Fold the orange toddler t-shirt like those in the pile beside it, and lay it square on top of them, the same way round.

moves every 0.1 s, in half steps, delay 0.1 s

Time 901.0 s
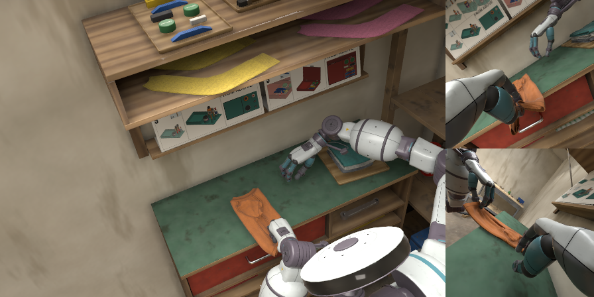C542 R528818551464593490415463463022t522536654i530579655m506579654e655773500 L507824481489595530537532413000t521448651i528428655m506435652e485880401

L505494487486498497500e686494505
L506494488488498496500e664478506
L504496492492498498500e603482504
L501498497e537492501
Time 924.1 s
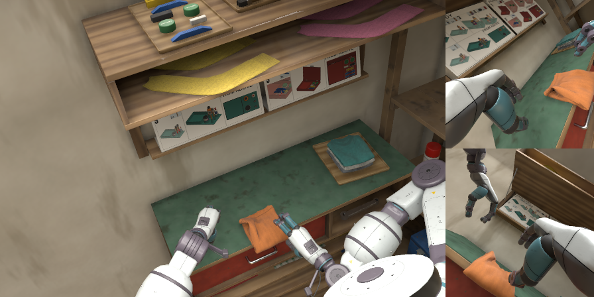C542 R511816480455547576470412537075t522510653i530606655m505606654e636775490 L449804485497592540482539410047t521475653i530409655m506408654e395787339

R488528486503514508500e458584500
R489526491503512508500e467568498
R491524494503508505500e477556494 L500500500
R492526496502506503500e485550493
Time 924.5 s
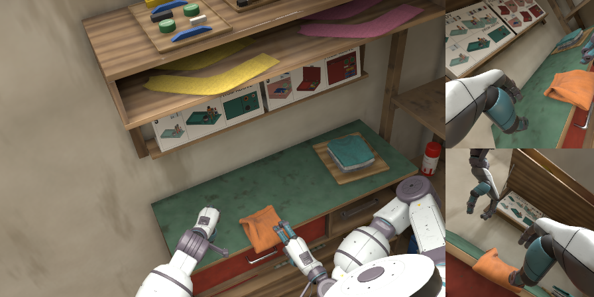C542 R509821478460543581479410537075t522510653i530606655m505606654e626793491 L449804485497592540482539410047t521475653i530409655m506408654e395787340

R493526497502504503500e490544492
R494524499e495542489
R497524499501502502500e499540488
R497524499501504502500e500538490
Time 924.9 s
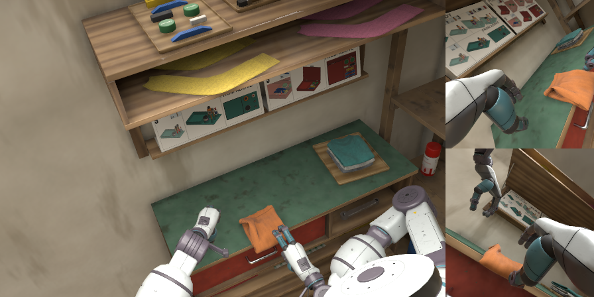C542 R507827477462541583482409537075t522510653i530606655m505606654e624805489 L449804485497592540482539410047t521475653i530409655m506408654e395787340

R498522501e502536489
R497520502501502502500e505534489
R498514501e504526492
R500506500
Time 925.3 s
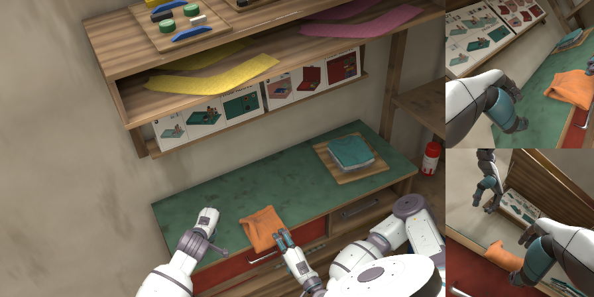C542 R507831478464541584483409537075t522510653i530606655m505606654e625811487 L449804485497592540482539410047t521475653i530409655m506408654e395787340

hold
hold
hold
L516502506494500499500
L531502513489502498500
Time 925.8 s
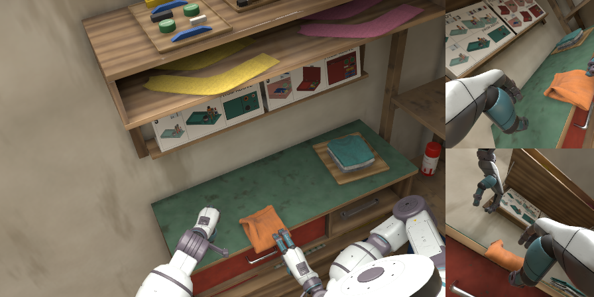C542 R507831478463540584483409537075t522510653i530606655m505606654e625813487 L449804485497592539482538409047t521475653i530409655m506408654e395787341

L541500518486502497500e506488551
L541502518483502497500e508484553
L544504518481502496500
L547506519481502496500
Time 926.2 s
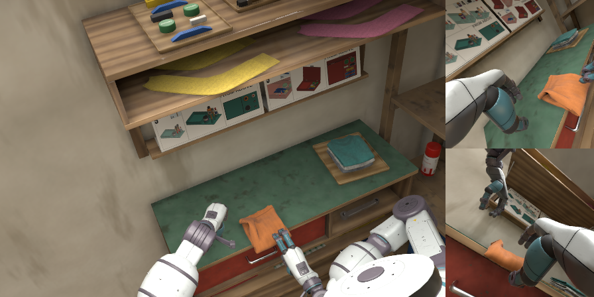C542 R507831478464540584483409537075t522510653i530606655m505606654e625813486 L458805488500596529481528406047t521475653i530409655m506408654e397785353

L547510519481502496500
L545510520481502496500
L542512519483502497500
L541514518486500497500
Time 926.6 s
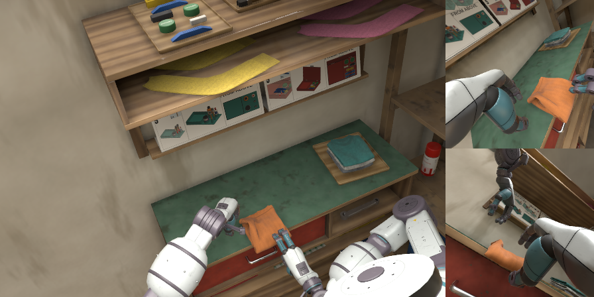C542 R507832478464540584483409537075t522510653i530606655m505606654e625813486 L467807491502599516481516403047t521475653i530409655m506408654e400784364

L541520518489500498500e515496543
L540524516
L536530514
L531536510503500501500
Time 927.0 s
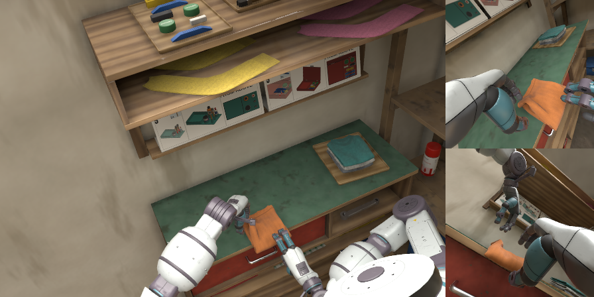C542 R507831478463540584483409537075t522510653i530606655m505606654e625812486 L476811495504600508481508402047t521475653i530409655m506408654e404784374

L519536506
L508534502503500501500
L500530500
L497528499
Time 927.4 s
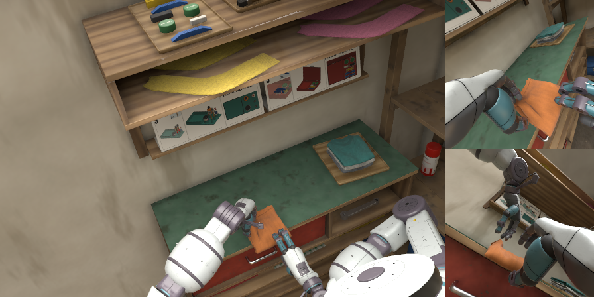C542 R507831478463541584483409537075t522510653i530606655m505606654e625812486 L481820496503599509481510402047t521475653i530409655m506408654e405789376

L496526501
L494526499
L493522500
L490522500e497502492
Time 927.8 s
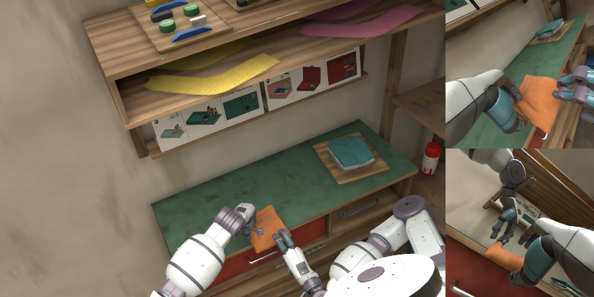C542 R507831478463541584483409537075t522510653i530606655m505606654e625812486 L480825496503599510481510402047t521475653i530409655m506408654e405792374

L489518498
L489514498
L494510499
hold
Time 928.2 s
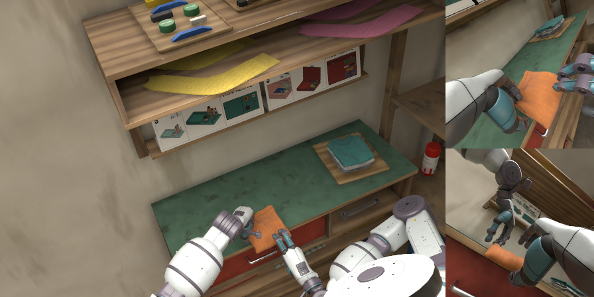C542 R507831478463540584483409537075t522510653i530606655m505606654e625812486 L477829496503599510481510402047t521475653i530409655m506408654e404792373

hold
hold
hold
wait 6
R496506505e502512496
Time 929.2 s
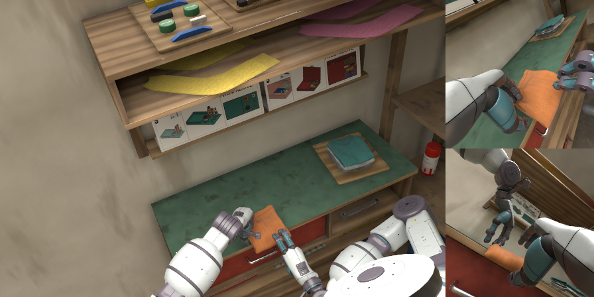C542 R507831478463540584483409537075t522510653i530606655m505606654e625813486 L477829496503599510481510402047t521475653i530409655m506408654e404792373

R492512510e507522493
R490516514e509526489
R491516518e511524488
R489512522e515528487
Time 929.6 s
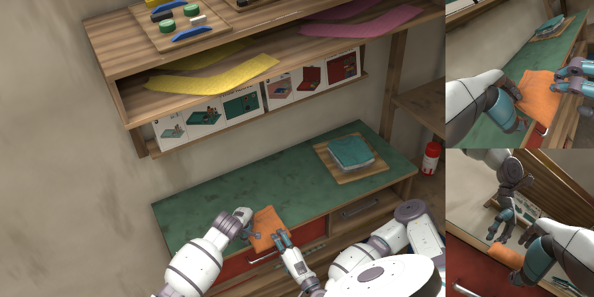C542 R505834480464541584483409537075t522510653i530606655m505606654e626816485 L477829496503599510481510402047t521475653i530409655m506408654e404792373

R488508525e517530486
R486504529
R486500529
R484498530
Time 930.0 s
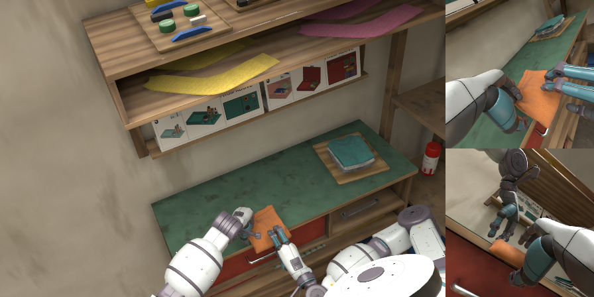C542 R502835486464541584483409537075t522510653i530606655m505606654e629821483 L478829496503599510481510402047t521475653i530409655m506408654e404792373

R486500529
R487500526e495490503
R490500524e496488505
hold
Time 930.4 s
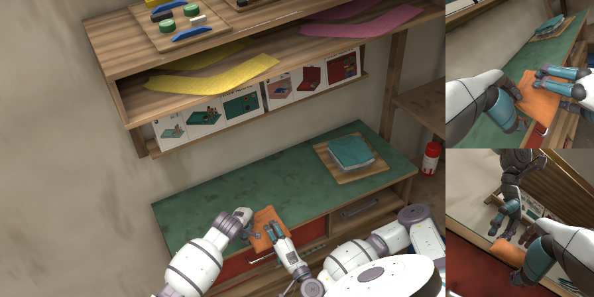C542 R499835492464540584483408537075t522510653i530606655m505606654e628820483 L478829496503599510481510402047t521475653i530409655m506408654e404792373

hold
R500500500
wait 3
R501500497t500506500i500496500m500497500
R501498497497500499500t500507500i500495500m500495500
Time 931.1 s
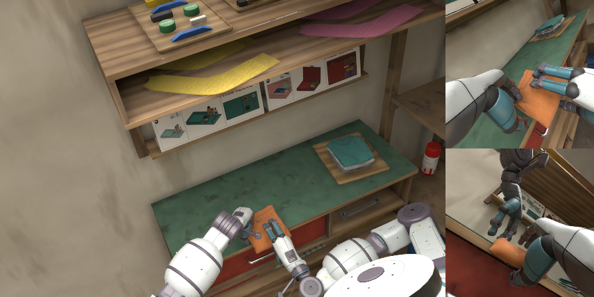C542 R499835493463540584483409537075t522510653i530606655m505606654e628819484 L477829496503599510481510402047t521475653i530409655m506408654e404792373

R501498497i500495500
Rt500505500i500495500m500495500
R501500497t500504500i500495500m500495500 L498494501
Ri500495500m500495500 L498486501
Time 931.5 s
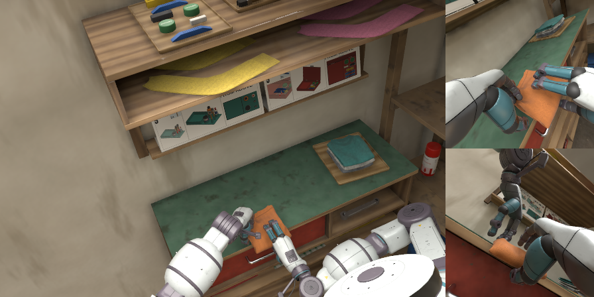C542 R499835492463541583483409538063t522517653i530600655m505601654e628819484 L477829496503599510481510402047t521475653i530409655m506408654e404792373

R502498499t500503500i500495500m500495500 L500478500499500498500
R502498499497500499500t500503500i500495500m500495500 L500476500497500499500
R501498497t500503500i500495500m500495500 L500476500
Rt500504500i500495500m500495500 L500474500
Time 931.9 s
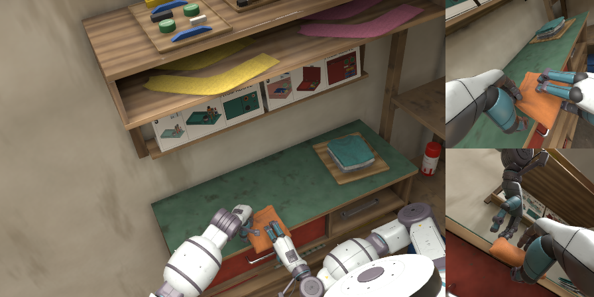C542 R499835492464542583483409539053t522521653i530594655m506595654e629819484 L477825496504600509481509402047t521475653i530409655m506408654e404791373

R501500497i500495500m500495500 L497474499
Rt500504500i500495500m500495500 L496474498
R501498497499500498500t500504500i500495500m500495500 L496478498503500501500
Ri500495500m500495500 L493478497504502499500e496488491
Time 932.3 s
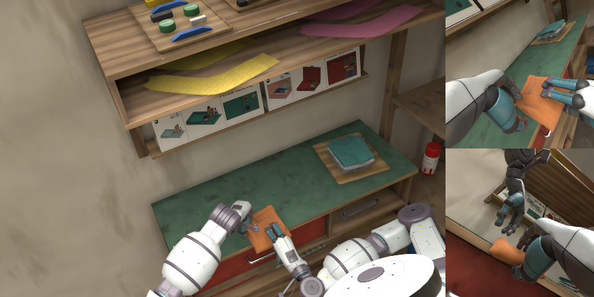C542 R499835492464543583483410539043t522524653i530588655m506589654e629819483 L477820496504600509481509402047t521475653i530409655m506408654e404788374

R502498499t500504500i500495500m500495500 L489478495506502501500e493484486
R502500499t499504500i500495500m500495500 L483478493508504502500e491488480
R501500497497500499500t499504500i500495500m500495500 L473480489509504503500e487498467
R501498497t500504500i500495500m500495500 L465478488511506502500
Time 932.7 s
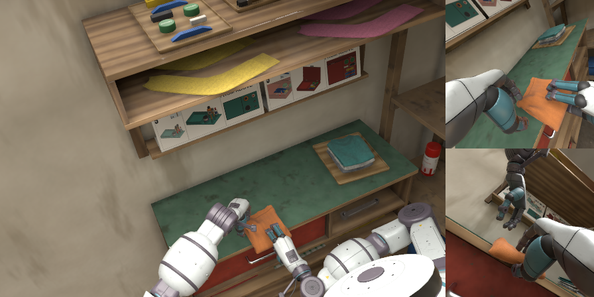C542 R500835491464543583482410540033t522529653i530582655m506583655e629819484 L475815495503599513479513403047t521475653i530409655m506408654e402786371

Rt500504500i500495500m500495500 L460482484513506501500
R501500497t500505500i500495500m500495500 L454484483513506501500
Rt500505500i500494500m500494500 L451484482514506503500
R501498497499500498500t500505500i500494500m500494500 L449486482514506503500
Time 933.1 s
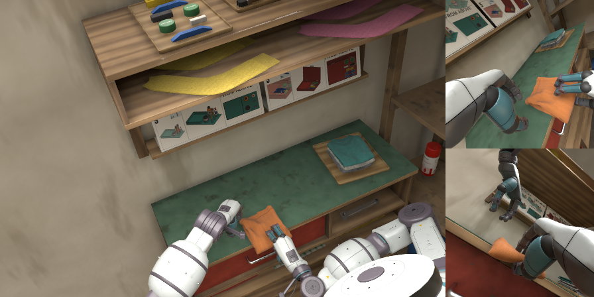C542 R500834491464544582482410541023t521533653i530576655m506577655e629819483 L466811492502598522474522406047t521475653i530409655m506408654e399786361

Rt500505500i500494500m500494500 L446488481511506502500
R502496499t500505500i500494500m500494500 L446488481511506502500e487494443
Rt500505500i500493499m500493499 L447490483511504502500e490494446
Rt500505500i500493499m500493499 L450492484510504500500e492498450
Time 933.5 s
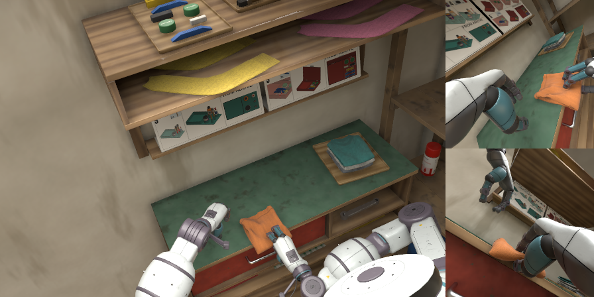C542 R500834490464545582481411541010t522539653i530569655m505570656e629819484 L453807488501595532469531410047t521475653i530409655m506408654e396786345

Rt500506500i500493499m500493499 L453494484508504502500
Rt500507500i500494499m500493499 L459496487507504503500
Rt500506499i500496499m501496498 L475498493
Rt501515496i499490497m501492497 L492500498502500499500
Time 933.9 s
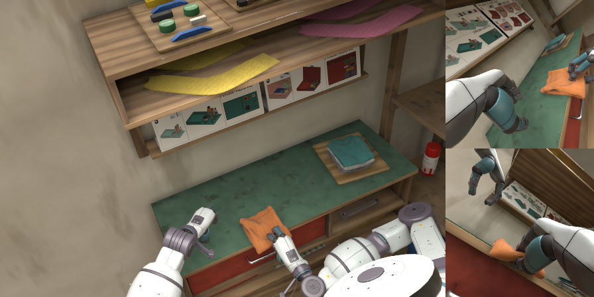C542 R500833490464545582481411541005t522540654i530566656m505567656e629819484 L444806485501593537466536413047t521475653i530409655m506408654e395786339

Rt502522493i499485494m501490495
Rt502524492i499483493m501489495
Rm501489495
hold
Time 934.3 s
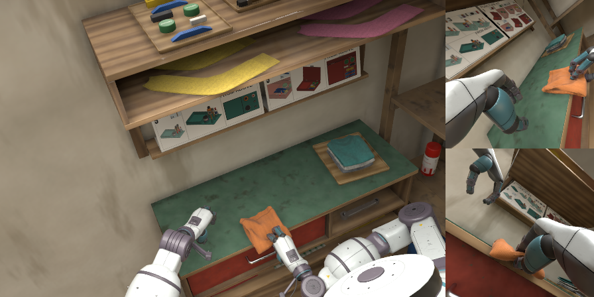C542 R500833490464545582481411541003t522542654i530565655m505566656e629819484 L443806485502592538467537413047t521475653i530409655m506408654e395786338

hold
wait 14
R498496501494500499500
R498490501492500498500
R499486503491500497500e499484506
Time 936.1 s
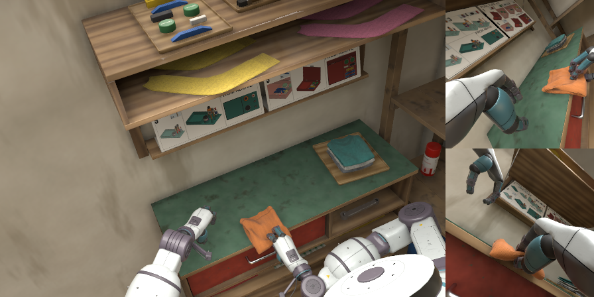C542 R500833490464547581481412543002t522543654i530565655m505566656e629818484 L443806485501592538467536413047t521475653i530409655m506408654e395786338

R498482504492500496500e497480507
R497476507492500496500e499482506
R497474507489500495500e499482506
R497472507488500496500e500478507
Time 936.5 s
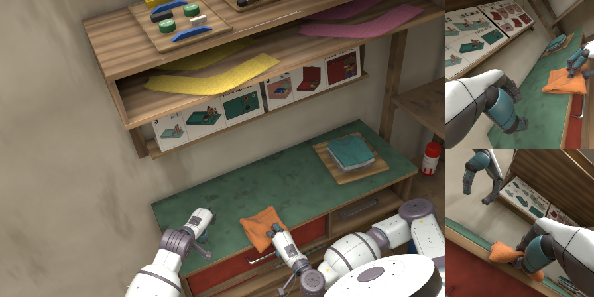C542 R500829491466552578479414547001t522543654i530565655m505564656e629815485 L443806485501592538467536413047t521475653i530409655m506408654e395786338

R497470509487500495500
R496466512485502493500
R496464512483502493500
R494460516480500492500e495464511
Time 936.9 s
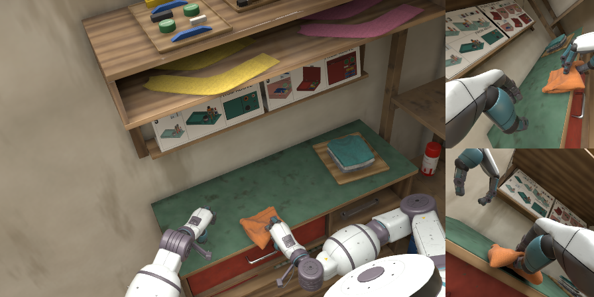C542 R499823493469561573475421555001t522543654i530565655m505564656e629810487 L443806485501592538467536413047t521475653i530409655m506408654e395786338

R494456519477500491500e495456513
R491454523474502491500e492456513
R489452527472502490500e488458511
R490450531470502489500e488456511
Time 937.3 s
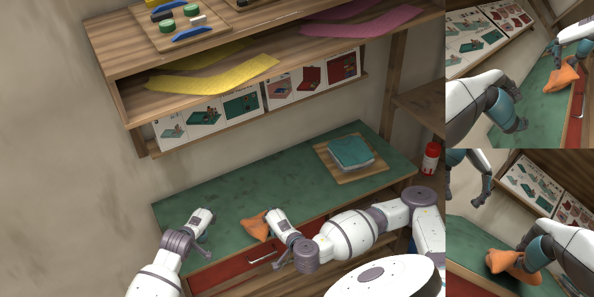C542 R498815496473574562471433568001t522542654i530564655m505564656e627802489 L443806485501592538467536413047t521475653i530409655m506408654e395786338

R492452530471500486500e488456511
R490452528472498488500e490456510
R492454527473496489500
R497458527475494488500
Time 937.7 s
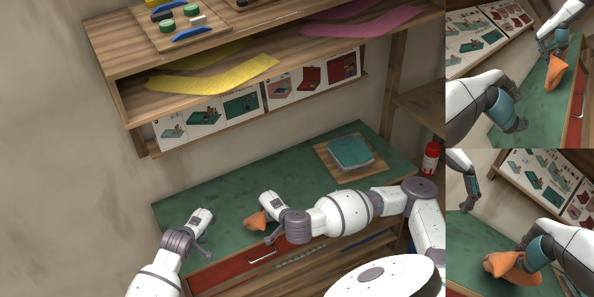C542 R496804503482589542465454581001t522542654i530564655m505564655e624791492 L443806485501592538467536413047t521475653i530409655m506408654e395786338

R498462526478492489500
R501464526480492489500
R503466525482492491500
R504468524483492493500e501470502
